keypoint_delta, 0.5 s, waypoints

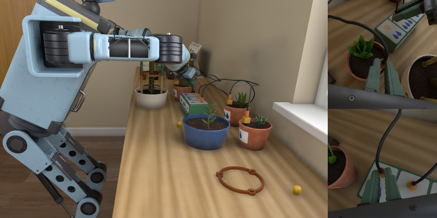R 161 292 1277, 53 71 46, 66 0 -75, 11. L 70 247 1433, 45 70 -55, -78 1 -62, 9. Base. Camera 418, 1 32 95, 100 -3 0

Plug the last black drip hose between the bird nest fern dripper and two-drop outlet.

R500500500507500492493500508 L500500500507500506493500494 B500500500
